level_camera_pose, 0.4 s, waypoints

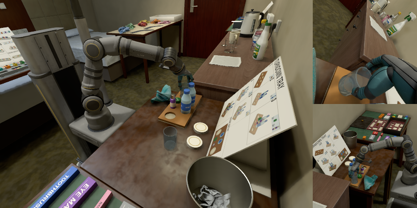R 127 402 716, 3 100 -1, 81 -2 59, 44, tips 13 13 104, 18 70 105, 4 69 106. Base. Camera 481, -4 58 81, 100 7 0
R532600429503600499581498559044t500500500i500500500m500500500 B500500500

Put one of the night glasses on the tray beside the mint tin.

R532597429503600499583498556049t500497500i500502500m500502500
